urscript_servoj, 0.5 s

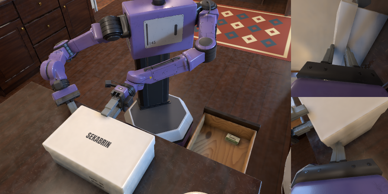R joints 138 124 56 121 67 74 -41, 453 -463 212, 71 27 -65, 36 -93 0, 0. L joints 82 -19 81 68 -20 51 -6, 519 -350 248, 71 -70 -9, -6 6 -100, 35. Torso joints 582. Camera 1093 -324 873, -70 15 -70, 26 96 -5
servoj([2.4152, 2.1723, 0.9743, 2.1147, 1.1747, 1.2970, -0.7208]) # right
rq_move(255) # right
servoj([1.4300, -0.3328, 1.4089, 1.1888, -0.3494, 0.8877, -0.1026]) # left
rq_move(161) # left
set_torso([0.582])

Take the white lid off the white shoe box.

servoj([2.4048, 2.1902, 0.9819, 2.1211, 1.1772, 1.3017, -0.7380]) # right
servoj([1.4319, -0.3350, 1.4182, 1.1919, -0.3455, 0.8779, -0.0938]) # left
rq_move(187) # left
